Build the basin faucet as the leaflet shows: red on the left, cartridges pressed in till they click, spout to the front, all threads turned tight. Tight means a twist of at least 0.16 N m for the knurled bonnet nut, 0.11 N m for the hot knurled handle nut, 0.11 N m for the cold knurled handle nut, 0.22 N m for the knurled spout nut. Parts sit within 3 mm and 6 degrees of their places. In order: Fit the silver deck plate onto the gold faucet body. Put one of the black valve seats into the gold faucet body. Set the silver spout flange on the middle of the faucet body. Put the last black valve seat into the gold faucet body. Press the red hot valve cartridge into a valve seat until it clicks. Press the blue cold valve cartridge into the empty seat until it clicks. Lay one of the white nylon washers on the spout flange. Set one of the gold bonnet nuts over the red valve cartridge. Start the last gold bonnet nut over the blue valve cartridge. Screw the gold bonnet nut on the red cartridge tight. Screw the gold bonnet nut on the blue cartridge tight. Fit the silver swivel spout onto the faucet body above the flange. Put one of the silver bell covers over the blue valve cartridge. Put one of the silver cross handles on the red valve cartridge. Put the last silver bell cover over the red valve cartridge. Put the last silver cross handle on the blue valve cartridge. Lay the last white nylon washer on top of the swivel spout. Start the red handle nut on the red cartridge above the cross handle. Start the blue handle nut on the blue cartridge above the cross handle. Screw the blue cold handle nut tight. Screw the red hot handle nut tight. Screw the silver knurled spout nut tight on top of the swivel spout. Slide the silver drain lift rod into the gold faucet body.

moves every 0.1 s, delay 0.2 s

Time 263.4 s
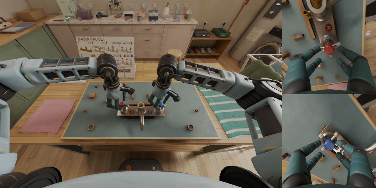C551 R520606323501600500426500432036t519474631i519526631m481526631r481474631e592560297 L468604322499600499477499403042t519529631i519471631m481471632r481529631e398542294 E500551

R496499490500440500500 L501499489501440500500e499495498
R498499489500439500500 L503500489500439500500e500494499
R500500489500440500500 L505500491500440500500e501494500
R501500492500456500500 L505499494500456500500
L503499496
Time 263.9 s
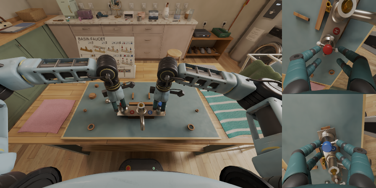C551 R520606320501600500497500400036t519474631i519526631m481526631r481474631e592560297 L469604319500600500554500416042t519529631i519471631m481471632r481529631e398540293 E500551

hold
hold
Rt500501501
L500500499500500500500
hold
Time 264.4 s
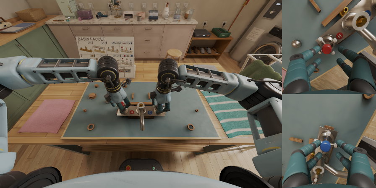C551 R520606318501600500526500404037t519473631i519526631m481526631r481474631e592560297 L470604318500600500576500435042t519529631i519471631m481471632r481529631e398539293 E500551

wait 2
R499498499t499502499 L498500499
R497496500 L496500500
R495495502 L495501500
R493496503 L496502500i500501500m500501500r500499500
R494498503 Lt500494499i500509498m500510498r500491498
R496499502t501499500 L499501499t500497500i500503500m500503500r500497500
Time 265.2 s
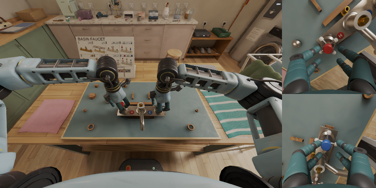C551 R519605319501600500526500403035t518475631i519526631m481526631r481474631e591559298 L469604318500600500576500435042t519529631i519471631m481471632r481529631e397540293 E500551

Lt500492498i500512497m500513496r500488497
L500500499t500500501i500498501m500498501r500502501
hold
Lt500503501m500494501
hold
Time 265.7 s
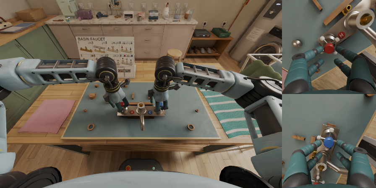C551 R517605320501600500526500403036t519474631i519526631m481526631r481474631e590559299 L468605318500600500576500435029t519524630i519478630m481479630r481522630e397540293 E500551

Lm500498500
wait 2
Rt500511500i500487500m500488500r500513500 Lt500488500i500512500m500512500r500487500
hold
Rt500512500i500487500m500488500r500513500 Lt500488500i500513500m500512500r500487500
Rt500504498i500492497m500493497r500508497 Lt500498499i500505498m500504498r500495498
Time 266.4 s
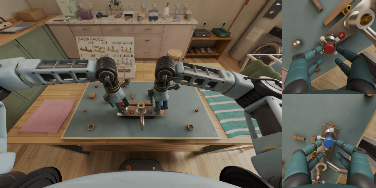C551 R517605320501600500526500403027t519479631i519522632m481522631r481478632e590559299 L468605318500600500576500435027t519521631i519478631m481478631r481522632e397540293 E500551

Rt500515493i500474487m500479489r500521488 Lt500487493i500522489m500518491r500482490
Rt500526485i500461473m500467477r500533476 Lt500476487i500537477m500531480r500469479
R500499499500502500500t500528484i500458470m500467476r500532475 L500500499500502500500t500471483i500541471m500534475r500466474
R500499500500505500500t500530484i500456469m500471479r500529479 L499499499500506500500t500470483i500542470m500529478r500471478
R500498500500509500500t500529485 L499499500500509500500i500542471r500472479
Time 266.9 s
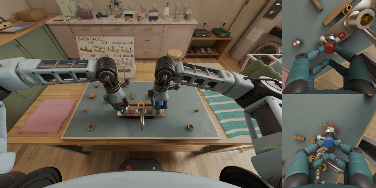C551 R517605320501600500526500403018t519483630i519517631m481506626r481496626e590559299 L468605318500600500576500435018t519517630i519483631m481494626r481505626e397540293 E500551

R500498500500511500500 L499499500500511500500t499471484
R500498500500512500500 L499499500500511500500
R500498500500512500500 L499499500500512500500
R500498500500512500500 L499499500500512500500
R500498501501512500500 L498499500500512500500
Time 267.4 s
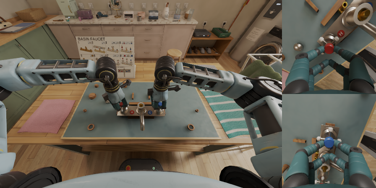C551 R517605320500600500511500401017t518484630i519517631m481506626r481496626e590559298 L468605318500600500565500424017t519517630i519483631m481495626r481504626e397541292 E500551

R500498501501512500500 L498499500500512499500
R500498501501512499500 L497499500500512499500
R499498500500510499500 L498499499500511500500
R499498500500507500500
L498499498
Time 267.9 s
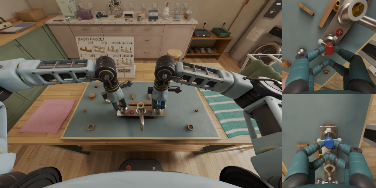C551 R517605321500600500496500400017t518484630i519517631m481506626r481496626e589559298 L467605319500600500553500415017t519517630i519483631m481495626r481504626e396541292 E500551

hold
hold
L498499499500505499500
L498499500500510499500
L498499500500513499500
